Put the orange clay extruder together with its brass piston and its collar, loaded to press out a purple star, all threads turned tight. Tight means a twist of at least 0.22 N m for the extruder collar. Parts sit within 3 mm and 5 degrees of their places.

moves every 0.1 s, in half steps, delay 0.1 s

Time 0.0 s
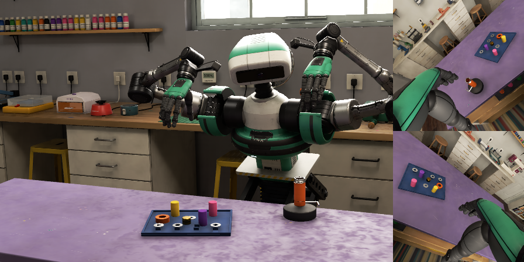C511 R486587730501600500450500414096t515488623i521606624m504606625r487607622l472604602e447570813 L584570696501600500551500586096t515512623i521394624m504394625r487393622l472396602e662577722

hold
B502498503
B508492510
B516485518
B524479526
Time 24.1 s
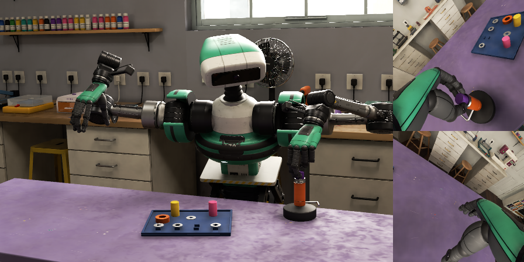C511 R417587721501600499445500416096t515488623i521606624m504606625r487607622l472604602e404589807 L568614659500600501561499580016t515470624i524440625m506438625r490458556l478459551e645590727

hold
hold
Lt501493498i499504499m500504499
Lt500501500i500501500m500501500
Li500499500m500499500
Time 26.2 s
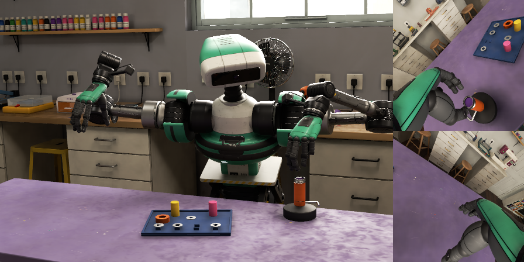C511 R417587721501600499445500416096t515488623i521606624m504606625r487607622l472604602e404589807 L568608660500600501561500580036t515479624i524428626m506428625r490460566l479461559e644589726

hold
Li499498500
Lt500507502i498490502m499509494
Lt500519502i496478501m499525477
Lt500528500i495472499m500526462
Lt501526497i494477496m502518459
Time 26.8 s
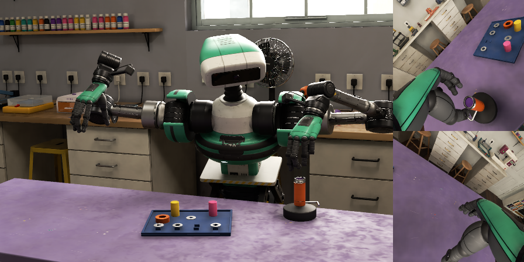C511 R417587721501600499445500416096t515488623i521606624m504606625r487607622l472604602e404589807 L568608660500600501561499580043t514487626i522417628m504439618r490460566l479461559e644589726

Li495487497m501506475
Lm500500487
Lm500500495
hold
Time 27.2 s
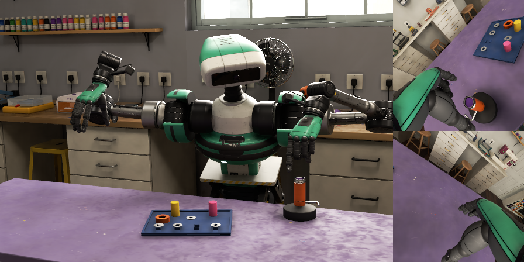C511 R417587721501600499445500416096t515488623i521606624m504606625r487607622l472604602e404589807 L568608660500600501561499580071t515512623i516395624m506457578r490460566l479461559e644589726

L494498499t500495501i500504501
L492492499t500489501i500510501m500500499
L476490497t500487501i500512501
Re500496493 L450496498t500488499e491486491
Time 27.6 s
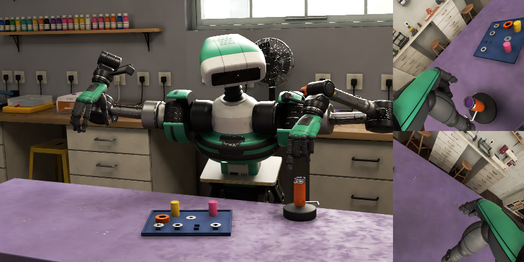C511 R417587721501600499445500416096t515488623i521606624m504606625r487607622l472604602e404589807 L568607660500600501561499580063t515507624i516401626m506456575r490460566l479461559e644588725

L426508498499502498500t500489493i500509491
L406516498497504500500t500488486i500510486
L396524498500506500500t500489484i500511483
L393524497501506502500t501491488i501509489
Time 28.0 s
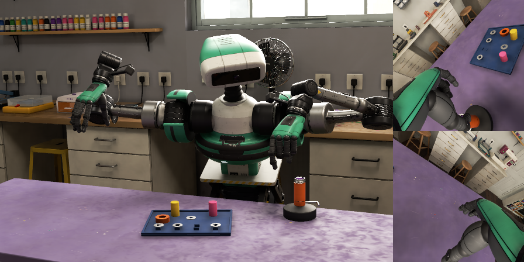C511 R417587721501600499445500416096t515488623i521606624m504606625r487607622l472604602e404589807 L554607660501600500562500579039t516491618i516417619m506456574r490460566l479461559e637584717

L393526497500508500500t500498496i500499500e454486459
L393526497498508501500t500496498i500501501m500500499r500500499l500500499e449484462
L392524500498506501500t500498499i500502498m500501500r500501500l500500501
L394526499498506501500t500496499i500503497m500500501
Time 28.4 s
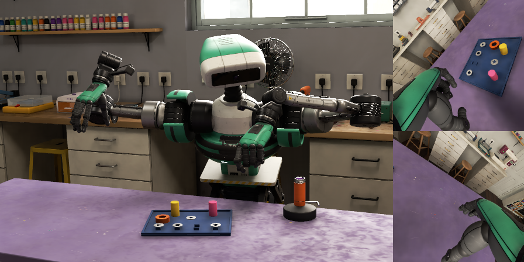C511 R417587721501600499445500416096t515488623i521606624m504606625r487607622l472604602e404589806 L531612659501600500566499575030t516483608i516421611m506456574r490460566l479461559e623580705

L393526497498506501500i500502498m500500501r500500501l500500501
L393526497500506500500t500501500i500501499e434496473
L396532498500506500500t500498499i501505498m500500498r500499499l500500499e436496479
L403544497498506501500t501500500i500502500m500500499r500500499
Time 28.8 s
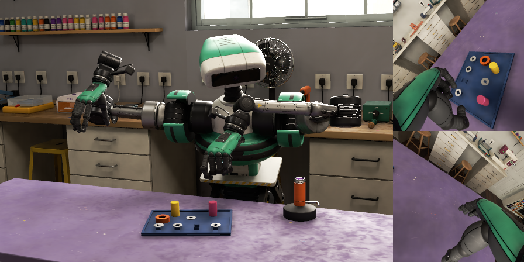C511 R417587721501600499445500416096t515488623i521606624m504606625r487607622l472604602e404589806 L508618659501600501569499572024t516480607i516425608m506457575r490460566l479461560e605579696

L423558498498506501500t500499500i500502500
L453564496t500496499i500504499m500500498r500500498l501499498
L478556496500502503500t500499500i500499500m500500501r500500501l501500500
L492540499r500500501
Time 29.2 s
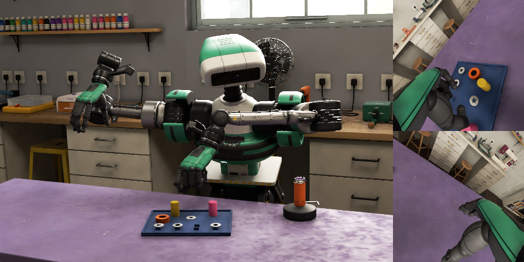C511 R416587721501600499445500416096t515488623i521606624m504606625r487607622l472604602e404589807 L492628659501600500572499569021t516479606i517429607m506456573r490460565l479461559e591582692

L496522498t500502501
Ll500500501
L498504497
hold
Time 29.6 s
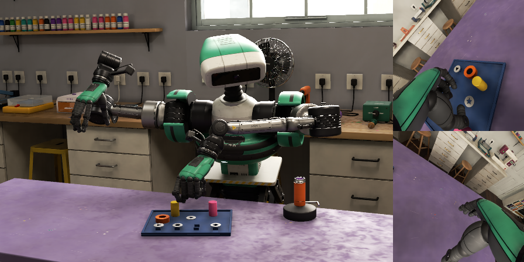C511 R417587721501600499445500416096t515488623i521606624m504606625r487607622l472604602e404589807 L491634659500600500572500569022t516479606i517427607m506457574r490460566l479461559e591585692

hold
L497514500
L497528500
L498544497e517510500
L498554497e517512500
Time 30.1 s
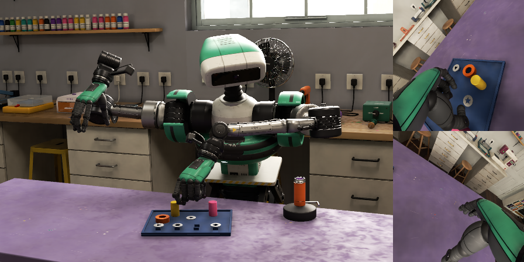C511 R417587721501600499445500416096t515488623i521606624m504606625r487607622l472604602e404589807 L491636659500600500572500569022t516479607i517427607m506457574r490460566l479461560e591586691

L496548498
L496534498
L499524498
L499518498
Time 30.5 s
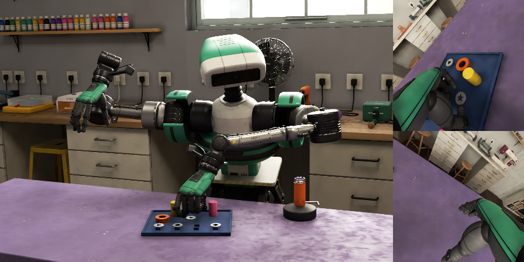C511 R417587721501600499445500416096t515488623i521606624m504606625r487607622l472604602e404589806 L491645659500600500572500569022t516479607i517427607m506457574r490460566l479461560e590589691

hold
hold
Lt501495500i500504501
hold
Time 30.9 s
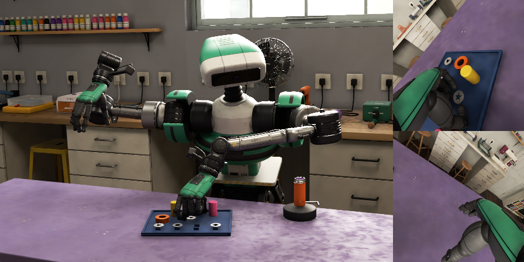C511 R417587721501600499445500416096t515488623i521606624m504606625r487607622l472604602e404589806 L491647659500600500572500569022t516479606i517427607m506457574r490460566l479461560e591590691

Li501504501
Li500505500
hold
Lt500499500i500505500
